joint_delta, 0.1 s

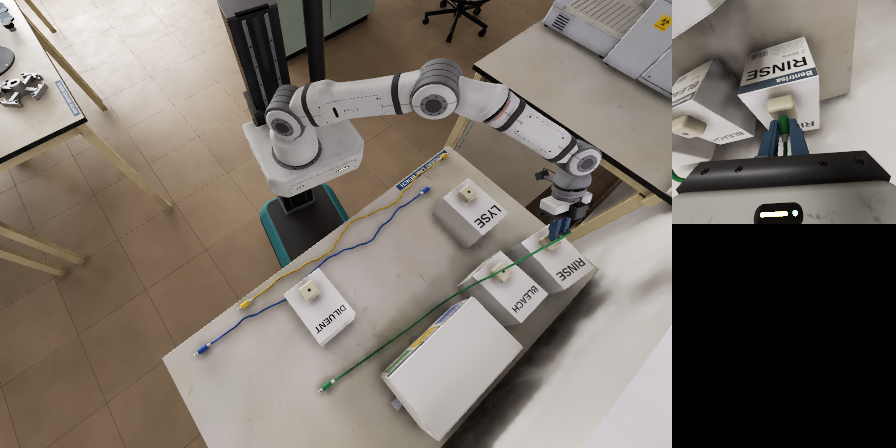R joints -46 60 52 146 -52 -109, 677 507 171, 55 -7 -83, 12 99 0, 14. Torso joints 524. Base. Camera 689 -173 927, -38 19 -91, 45 89 0

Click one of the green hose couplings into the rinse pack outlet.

R503524482515495487486 T499
